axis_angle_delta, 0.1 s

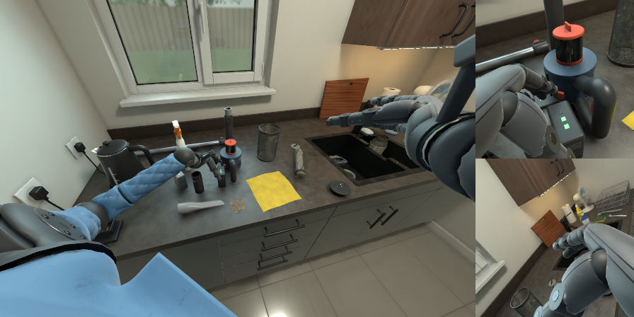R 466 -1 482, 55 75 -37, 82 -57 6, 96, tips 17 -13 122, 29 106 123, 6 107 125, -18 107 121. L 536 410 99, 30 -38 -88, -79 -62 0, 96, tips 17 12 122, 29 -102 125, 6 -105 124, -18 -106 121. Camera 101 45 606, 67 40 -62, 51 -86 0

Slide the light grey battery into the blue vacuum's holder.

right position: 0.0 0.0 0.0; rotation: 0.52 -0.85 -0.10 0.1
left position: -1.9 3.3 2.9; rotation: -0.21 -0.28 0.94 7.0; thumb: 0.0 0.0 0.0; index: 0.0 -0.3 -0.1; middle: 0.0 -0.1 0.0; ring: 0.0 -0.1 0.0
